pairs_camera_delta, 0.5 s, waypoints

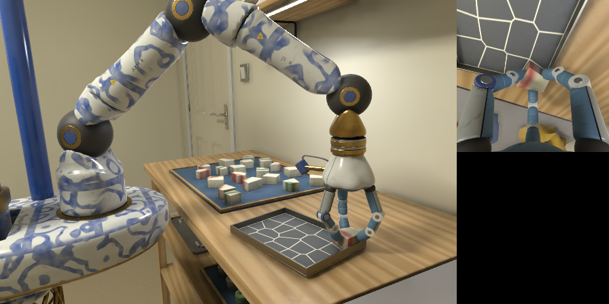R 224 148 604, 6 98 19, 93 -13 35, 34, tips 0 -24 146, 22 13 146, -22 13 146. Base. Camera 310, -4 -98 -19

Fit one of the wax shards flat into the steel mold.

position x=+1 y=+1 z=+0 rotation rx=-0.1 ry=+0.1 rz=-0.1 grip=+8 thumb thumb_x=+0 thumb_y=-5 thumb_z=+0 index index_x=+3 index_y=+2 index_z=+0 middle middle_x=-3 middle_y=+1 middle_z=+0 | base forward=+0 left=+0 turn_left=+0.0
